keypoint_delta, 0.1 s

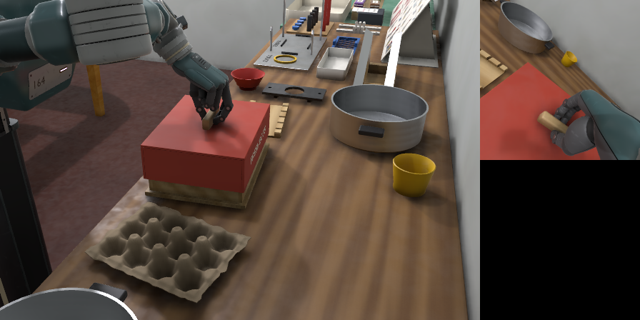R -61 435 932, 0 100 -3, 97 0 -22, 11, tips 15 35 124, 24 60 125, 6 60 125, -10 43 56, -22 42 51. Base. Camera 566, 0 50 86, 100 0 0

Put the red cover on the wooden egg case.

R499499500512500498491500503t502519493i498490497m499491495r500500500l500500500 B500500500
